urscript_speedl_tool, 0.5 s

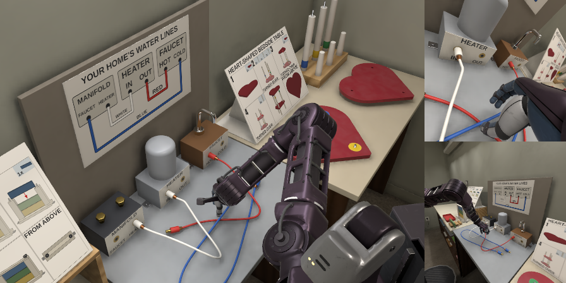R 21 991 858, -6 100 0, -10 -1 100, 33, tips 13 17 105, 20 62 105, 6 62 105, -9 34 55, -18 33 50. Base. Camera 1056, 0 65 76, 100 0 0

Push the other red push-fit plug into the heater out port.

speedl(in_tool([0.027, 0.000, 0.024, 0.00, 0.00, 0.00]), a=5)
rq_move(188)
set_thumb([0.001, 0.014, -0.001])
set_index([0.000, -0.008, -0.001])
set_middle([-0.002, -0.006, -0.002])
set_ring([0.000, 0.000, 0.000])
set_little([0.000, 0.000, 0.000])
set_base([0.000, 0.000, 0.000])
